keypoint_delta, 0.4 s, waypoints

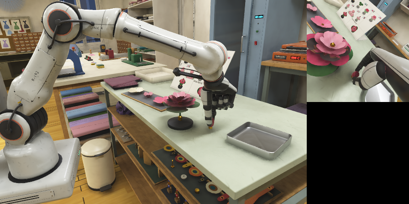R 208 344 722, -1 100 0, 53 0 85, 11, tips 21 43 177, 22 85 178, 10 64 89, -14 61 80, -31 60 72. Base. Camera 398, -2 34 94, 100 6 0

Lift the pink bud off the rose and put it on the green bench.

R500504500506500509496500491t501510498i502489497m500500500r500500500l501500500 B500500500
